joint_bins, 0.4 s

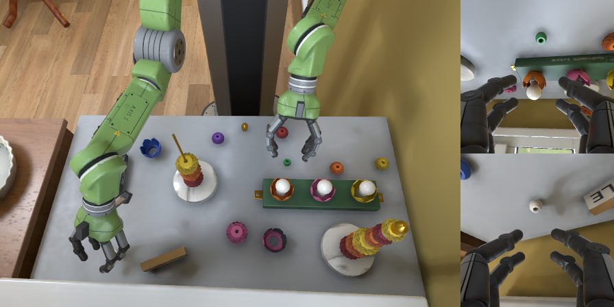R joints 24 -3 30 73 152 75 81, 575 -452 77, 49 -35 -80, 58 81 0, 38, tips 18 -27 147, 18 27 147, -18 27 147, -18 -27 147. L joints -33 -44 44 104 14 -80 -52, 413 24 113, 57 -20 -80, 32 95 -1, 57, tips 18 36 146, 18 -36 147, -18 -36 147, -18 36 146. Torso joints 737. Base. Camera 697 -135 753, -43 2 -90, 16 99 -5

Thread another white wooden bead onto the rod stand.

128 128 128 128 128 128 128 77 128 128 128 128 128 128 128 128 128 128 128 128 195 127 120 124 152 146 74 114 128 128 128 128 128 128 128 128 128 128 128 128 128 128 128 128
